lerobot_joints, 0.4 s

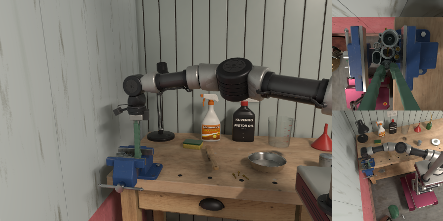R joints -58 79 58 34 -59 81 -15, 282 696 1001, 1 4 -100, 98 20 2, 10. Torso joints 310. Camera -536 391 1356, 95 22 -22, 22 -98 -3
{"j1.pos": -57.7, "j2.pos": 78.7, "j3.pos": 58.2, "j4.pos": 33.9, "j5.pos": -58.5, "j6.pos": 80.8, "j7.pos": -15.2, "grip.pos": 11, "t1.pos": 309.7}

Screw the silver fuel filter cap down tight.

{"j1.pos": -57.9, "j2.pos": 79.3, "j3.pos": 57.7, "j4.pos": 33.8, "j5.pos": -58.4, "j6.pos": 80.5, "j7.pos": -14.2, "grip.pos": 11, "t1.pos": 309.1}
